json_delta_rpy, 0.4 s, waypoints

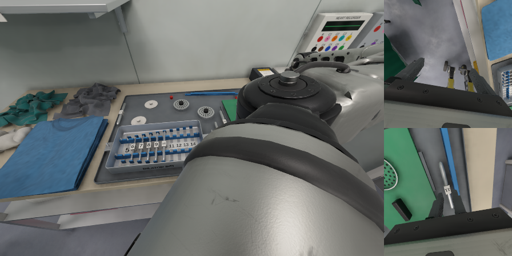R -36 -702 60, -8 -6 -100, -81 -58 10, 22. L 492 254 255, 0 0 -100, 0 -100 0, 110. Base. Head -60 48. Camera 79 -68 464, 34 -58 -74, -87 -50 0

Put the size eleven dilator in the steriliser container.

{"right": {"position": {"x": 0.2, "y": -0.4, "z": -31.3}, "rotation": {"roll": -2.2, "pitch": 3.6, "yaw": -0.1}}, "left": {"position": {"x": 0.1, "y": -0.1, "z": 0.6}}, "base": {"forward": 0.0, "left": 0.1, "turn_left": 0.0}}
